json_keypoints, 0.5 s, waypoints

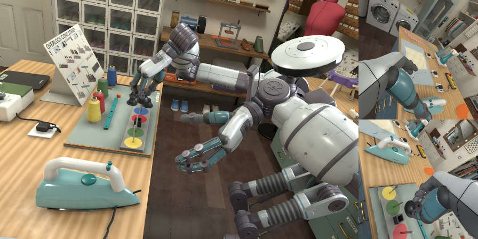R 736 36 1074, 17 -14 -97, 77 64 4, 17, tips 21 39 153, 34 76 155, 8 77 154. L 603 434 1163, 89 -13 -43, -3 -97 22, 119, tips 21 14 152, 30 -130 154, 6 -130 154. Base. Camera 684 951 1523, -9 -85 -51, -98 0 18
{"right": {"points": [715.2, 53.5, 1191.0, 721.9, 24.3, 1073.4, 750.4, 48.1, 1074.9], "thumb": [20.9, 38.9, 153.3], "index": [34.2, 75.7, 154.8], "middle": [8.4, 77.0, 153.7]}, "left": {"points": [495.8, 449.0, 1214.5, 600.7, 365.8, 1178.6, 605.4, 501.2, 1147.5], "thumb": [21.4, 13.5, 151.9], "index": [29.9, -129.6, 153.6], "middle": [5.8, -130.1, 154.5]}, "base": [0.0, 0.0, 0.000]}

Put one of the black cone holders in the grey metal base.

{"right": {"points": [728.3, 86.0, 1151.4, 741.6, 62.5, 1034.0, 758.6, 76.8, 1035.1], "thumb": [24.6, 55.0, 149.1], "index": [31.8, 63.2, 150.7], "middle": [8.3, 72.3, 151.4]}, "left": {"points": [495.9, 449.4, 1214.3, 600.6, 365.8, 1178.5, 605.7, 501.2, 1147.4]}, "base": [-0.1, 0.1, 0.000]}
